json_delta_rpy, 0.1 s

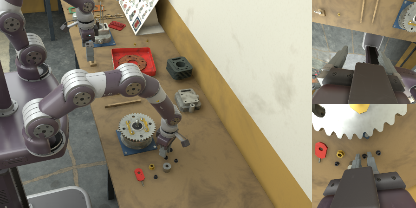R 519 -174 36, -1 1 -100, 77 64 -1, 22. L 285 221 311, 1 1 -100, -1 -100 -1, 94. Base. Camera 88 -1007 1199, 29 66 -69, 94 -32 9

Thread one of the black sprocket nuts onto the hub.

{"right": {"position": {"x": 0.6, "y": -0.6, "z": -5.3}}, "left": {"position": {"x": 0.4, "y": -0.3, "z": 0.0}}}
